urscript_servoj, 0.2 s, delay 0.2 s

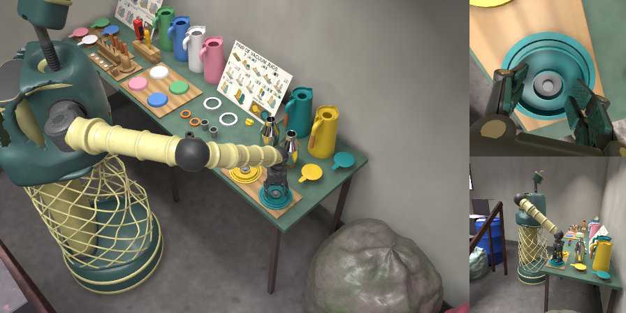R joints 103 35 40 78 -67 -52 -51, 863 -330 47, 1 0 -100, 99 -14 1, 66. Torso joints 697. Base. Camera 471 -1505 1665, 12 65 -75, 98 -19 -1
servoj([1.7986, 0.6045, 0.7055, 1.3601, -1.1695, -0.9150, -0.8902])
rq_move(104)
set_torso([0.697])
set_base([0.000, 0.000, 0.0000])

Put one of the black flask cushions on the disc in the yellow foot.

servoj([1.8350, 0.6177, 0.7142, 1.4048, -1.1824, -0.9376, -0.8855])
set_base([0.000, 0.000, -0.0003])
